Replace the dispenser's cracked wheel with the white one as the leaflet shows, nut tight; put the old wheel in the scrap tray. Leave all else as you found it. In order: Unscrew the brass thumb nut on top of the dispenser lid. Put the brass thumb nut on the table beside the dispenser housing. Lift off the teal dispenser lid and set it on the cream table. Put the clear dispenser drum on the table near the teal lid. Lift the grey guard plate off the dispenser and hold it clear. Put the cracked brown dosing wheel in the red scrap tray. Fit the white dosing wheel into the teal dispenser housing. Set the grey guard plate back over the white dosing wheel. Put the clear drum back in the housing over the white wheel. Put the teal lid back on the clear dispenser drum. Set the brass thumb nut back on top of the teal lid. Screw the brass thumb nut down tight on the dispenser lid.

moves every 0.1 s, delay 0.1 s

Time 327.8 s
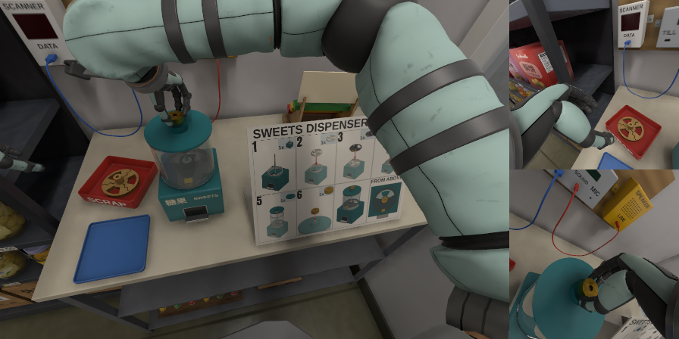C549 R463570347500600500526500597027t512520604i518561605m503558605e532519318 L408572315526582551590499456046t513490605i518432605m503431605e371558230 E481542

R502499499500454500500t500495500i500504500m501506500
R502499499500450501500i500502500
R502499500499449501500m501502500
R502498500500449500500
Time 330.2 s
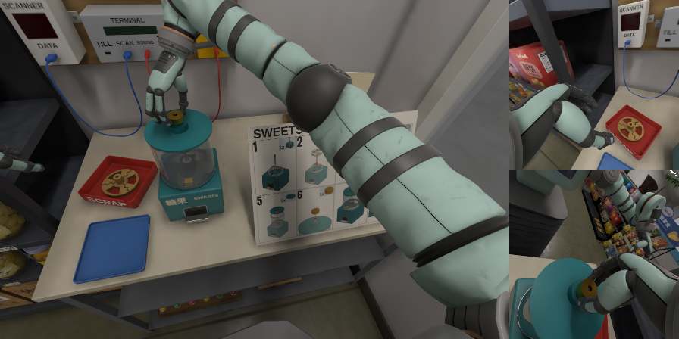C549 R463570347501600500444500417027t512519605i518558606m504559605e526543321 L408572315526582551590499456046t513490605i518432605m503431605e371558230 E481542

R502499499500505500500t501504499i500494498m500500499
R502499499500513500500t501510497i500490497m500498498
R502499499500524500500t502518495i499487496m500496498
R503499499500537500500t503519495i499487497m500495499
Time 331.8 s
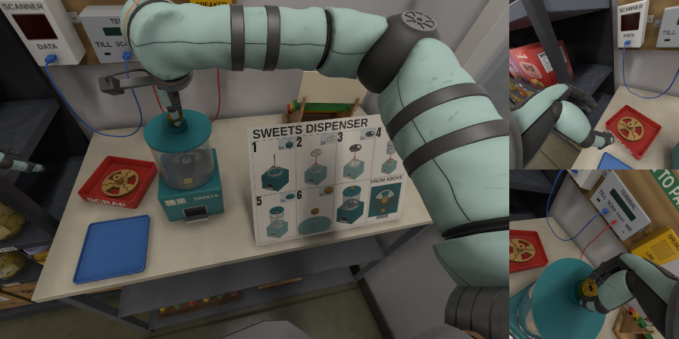C549 R463570347499600500478500598023t511521604i518557606m503555605e544527323 L408572315526582551590499456046t513490605i518432605m503431605e370559230 E481542

R501499498501548499500
R501498498501530499500
R501498499501511499500
R501498499t505517496
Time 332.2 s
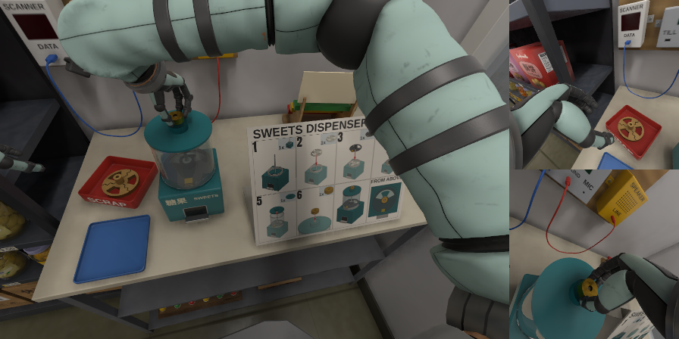C549 R464570347500600500541500591023t511521604i518557606m503555605e528517316 L408572315526582551590499456046t513490605i518432605m503431605e371559230 E481542

hold
Rt504513497i499489497m500497499
R500499499500499500500t501505499i500496499m500499500
R501499499500497500500t499500500i500501500m500501500
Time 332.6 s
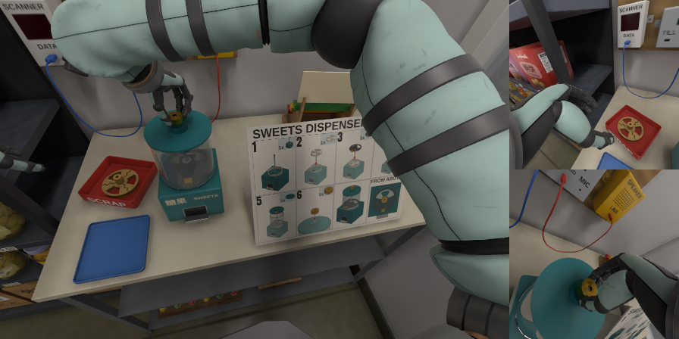C549 R463570347500600501542499591023t512520605i518557606m503555605e527516315 L408572315526582551590499456046t513490605i518432605m503431605e370559230 E481542

R501499499499497500500t499499500i500501500m500501500
R501499499499496500500t499498500i500501500m500502500
R501498499500488500500t500497500i500502500m500503500
R501498499500477500500t500494500i500506500m500506500
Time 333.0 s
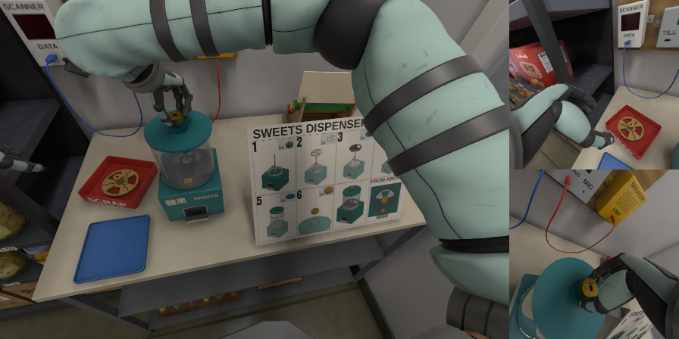C549 R463570347500600500538500592027t511519605i518560606m503557605e528517316 L408572315526582551590499456046t513490605i518432605m503431605e370559230 E481542

R502499500500466500500t501495500i500507499m501508500e530523519
R503499500500458501500i500504499
R502499500500455501500t501499500m500503500
R501498500500454500500i500499500
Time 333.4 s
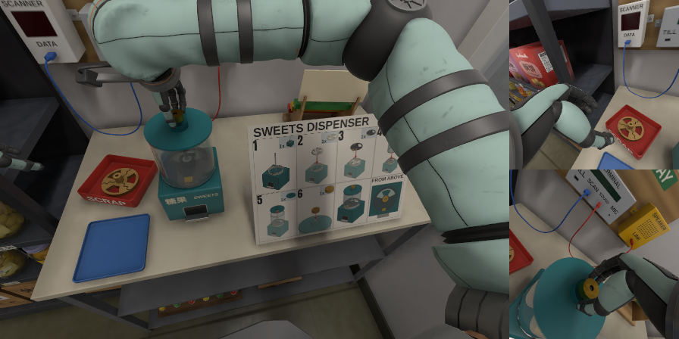C549 R464570346501600500491500600038t512514605i518566605m504565605e541524322 L409571315526582551590499456046t513490605i518432605m503431605e371558230 E481542

R502498499500454500500m500499500
R502498499500454500500
R501499500499454500500
R501499500499454501500
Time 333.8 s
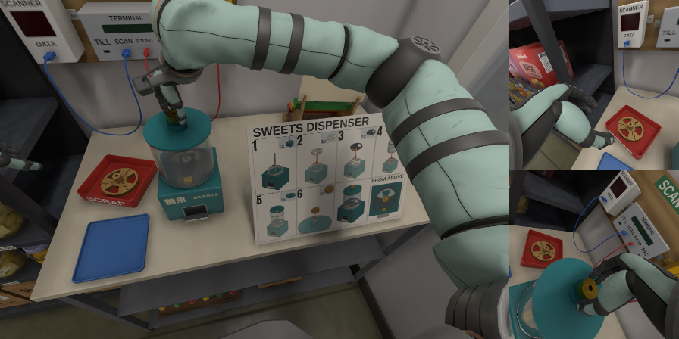C549 R464569346501600501429500570038t512514605i518565605m503565605e554537326 L408571315526582551590499456046t513490605i518432605m503431605e370558229 E481542

R501499500500454501500
R501499499500453500500
R500499499500453500500
R500499499500454500500
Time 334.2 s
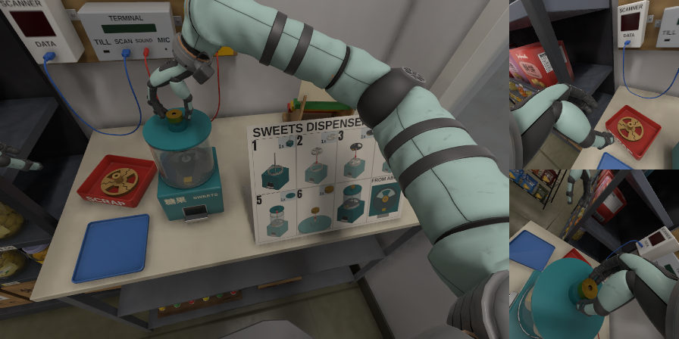C549 R463569346501600500400501507038t512514605i518565605m504565605e553546327 L408571315526582551590499456046t513490605i518432605m503431605e370558229 E481542

R500499499500454500500
R500498498500453500500
R501499498501453500500
R501499498501457500500
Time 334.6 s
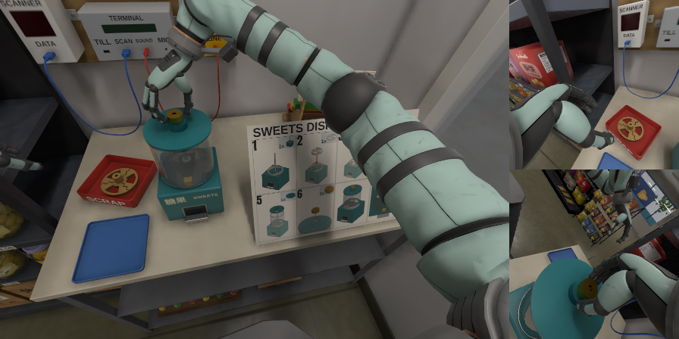C549 R463569346500600499420500441038t512514605i518565605m504565605e538547325 L408571315526582551590499456046t513490605i518432605m503431605e370558229 E481542

R501498498501474500500
hold
R503498498501499499500
hold
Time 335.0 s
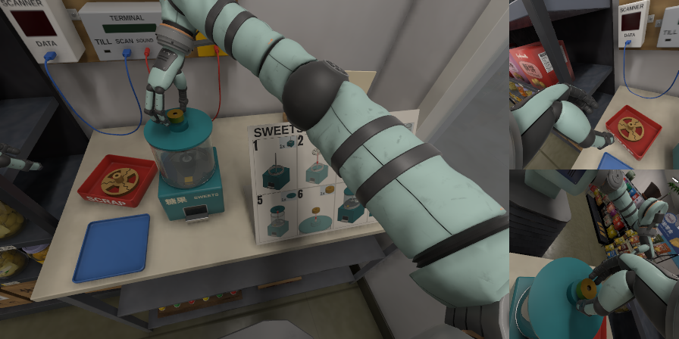C549 R463569347500600500450500413038t512514605i518565605m504565605e524541320 L409571315526582551590499456046t513490605i518432605m503431605e371558230 E481542

hold
R502499499500502500500t500503500i500497500m500497500
R501499498500503500500t500509500i500492500m500491500
R502499498500503500500t500512500i500488500m500488500
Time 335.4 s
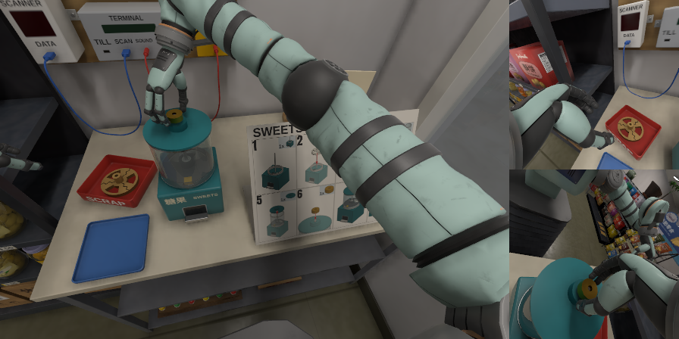C549 R463569347500600500449500414037t512514605i518564605m504564605e524541320 L408571315526582551590499456046t513490605i518432605m503431605e370558229 E481542

Rt500502500i500497500m500499500e497504498
R502498499500503500500t501507498i499497499m500501499
R502499498500505500500t503515495i499491497m500499498
R502499498500514500500t503518495i499490497m500496498
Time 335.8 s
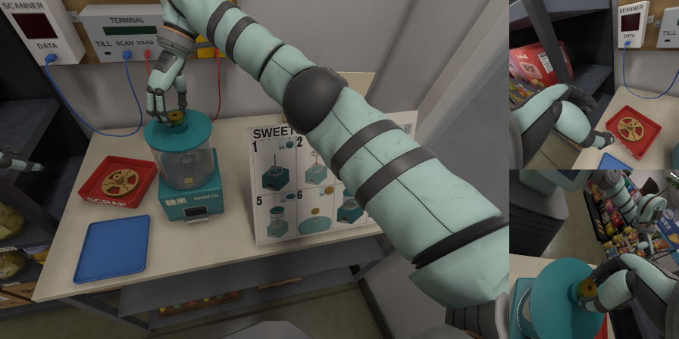C549 R463570347500600500446500416028t512519605i518559606m504558605e524544320 L408572315526582551590500456046t513490605i518432605m503431605e370558229 E481542

R502498499500524500500t502510497i500495498m500499499
R502498498500535500500t502511497i500493498
R502498498501542501500t502512497i500492498m500499500
R502498498501545501500t503515497i499490498m500498500
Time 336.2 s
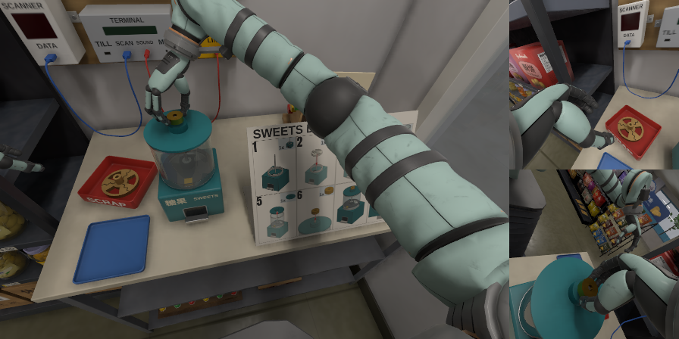C549 R463570347501600500420501440025t512520604i518559605m504558604e536549324 L408572315526582551590499456046t513490605i518432605m503431605e370558229 E481542

R502498498500546501500t504517495i499489497m500497499
R501498498499546501500t504518495i499487497m500496499
R501498498500546501500
R500498498500546500500t504520494i499485496m500494498
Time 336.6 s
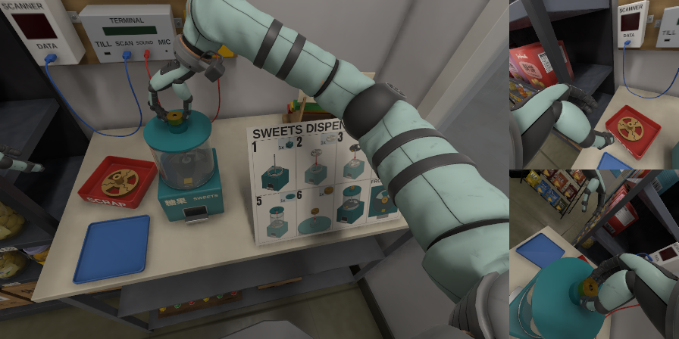C549 R463570347501600500400501505024t511521604i518559605m503557604e552551327 L408572315526582551590499456046t513490605i518432605m503431605e370558229 E481542

R500498498500546500500i499484496m500493498
R500498498500546500500e491478499
R500498499500546500500
R501498499500546500500
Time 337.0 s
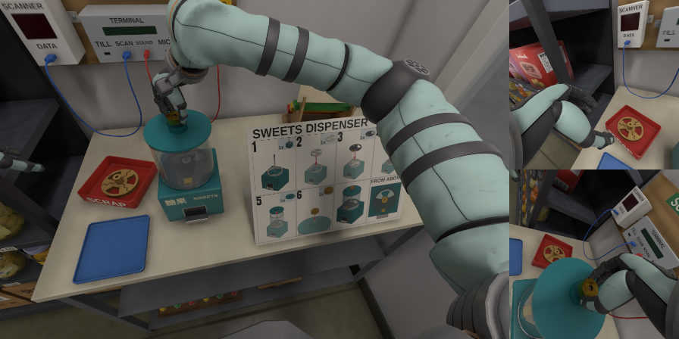C549 R463570347500600500427500568023t511521604i518558605m503556604e553542326 L408572315526582551590499456046t513490605i518432605m503431605e370558229 E481542

R501498498500546499500
R500498498500547499500
R500498499501547499500
R501498499501547498500e457468479 Le500501500
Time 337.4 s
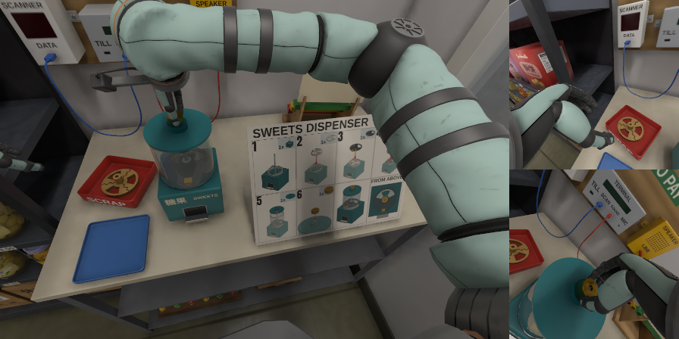C549 R463570346499600499488501599023t511521604i518558605m503556604e542529323 L408572315526582551590499456046t513490605i518432605m503431605e370558230 E481542

R501498499500543499500
R501498499500527499500
R501498499500510499500
hold
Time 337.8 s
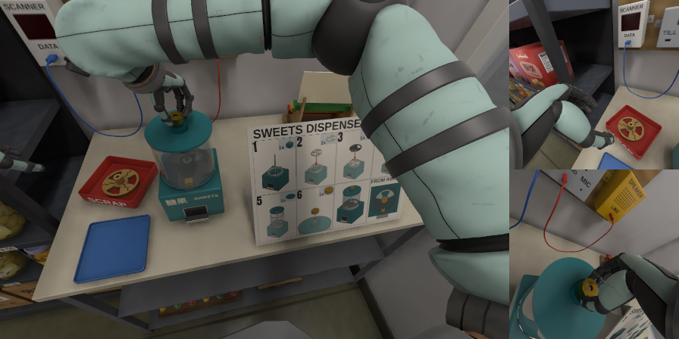C549 R464571347500600500544500590023t511521604i518558605m503556604e528519316 L408572315526582551590499456046t513490605i518432605m503431605e371559230 E481542

hold
R501498499500498500500t504516496i499489497m501496499
R502498499500497500500t501505499i500496499m500499500
R502498499500498500500t500499500i500501500m500501500
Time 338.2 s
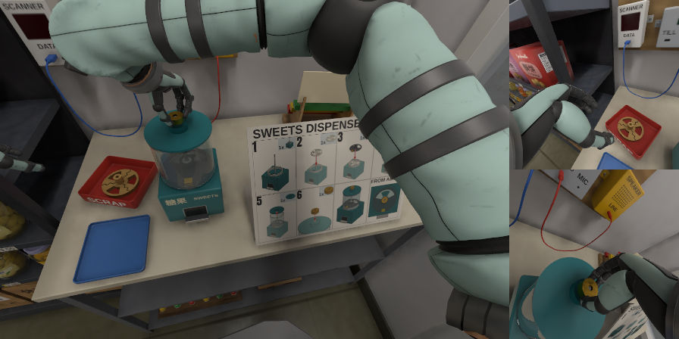C549 R463571347500600500545500589023t511521604i518558605m503556604e527518316 L408572315526582551590499456046t513490605i518432605m503431605e370558230 E481542

R501498499500496500500t499499500i500501500
R501498499500487500500t499498500i500502500m500502500
R502499500500477500500t500498500i500502500m500502500
R502499500500466500500t500494500i500505500m500506500
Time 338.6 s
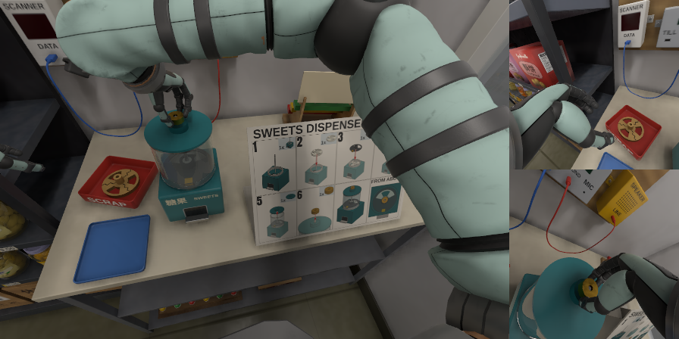C549 R463570347500600500535500594027t511519604i518560606m503558605e530519317 L408572315526582551590499456046t513490605i518432605m503431605e371558230 E481542

R502499500500457500500t501495500m500506500
R502499500500453500500i500503500
R502498500500452500500t501498500
R502498500499451500500t501499500
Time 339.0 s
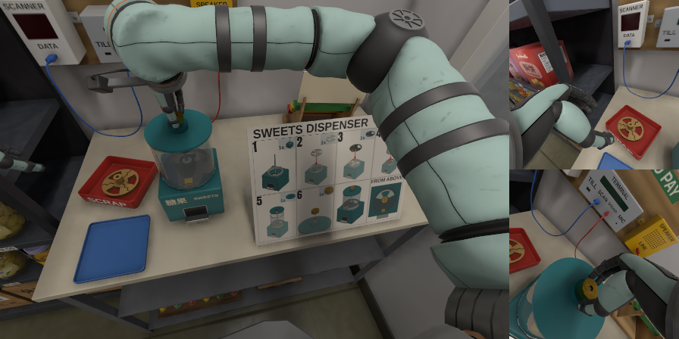C549 R463571347501600500475500597037t511514604i518565606m503564605e544530324 L408572315526582551590499456046t513490605i518432605m503431605e370558230 E481542

R501499500499452501500t501500500
R501499499500452501500
R501499500500455501500
R500499500500472501500
